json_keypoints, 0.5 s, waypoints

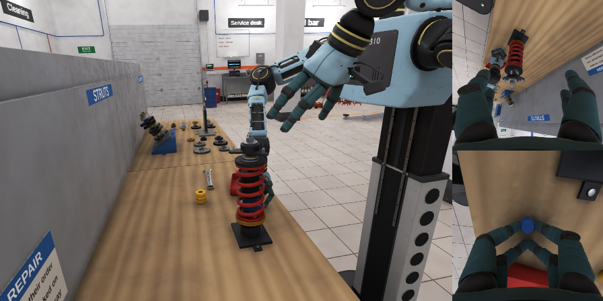R 408 -108 776, 0 0 -100, 99 11 0, 13, tips 18 -14 129, 19 15 130, -19 4 130, -19 -4 130. L 448 235 1171, 26 -46 -85, 86 50 0, 112, tips 19 66 131, 19 -66 131, -19 -66 131, -19 66 131. Base. Camera 696 687 1264, -20 -93 -31, -97 22 -3
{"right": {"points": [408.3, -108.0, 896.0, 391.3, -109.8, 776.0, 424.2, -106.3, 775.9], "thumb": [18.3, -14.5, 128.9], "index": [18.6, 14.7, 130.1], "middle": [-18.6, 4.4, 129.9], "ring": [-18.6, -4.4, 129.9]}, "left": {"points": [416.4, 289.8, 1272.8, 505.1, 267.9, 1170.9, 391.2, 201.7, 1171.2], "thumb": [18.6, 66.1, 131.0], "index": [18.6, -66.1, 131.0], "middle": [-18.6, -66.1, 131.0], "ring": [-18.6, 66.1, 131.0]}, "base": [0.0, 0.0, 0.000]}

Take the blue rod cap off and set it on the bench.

{"right": {"points": [408.0, -107.9, 893.2, 397.9, -108.8, 773.2, 417.8, -106.7, 773.1], "thumb": [19.2, -14.6, 129.0], "index": [18.6, 13.6, 130.0], "middle": [-18.6, 3.4, 129.9], "ring": [-18.6, -5.4, 129.9]}, "left": {"points": [416.6, 289.6, 1272.8, 505.3, 267.7, 1170.8, 391.4, 201.5, 1171.1]}}
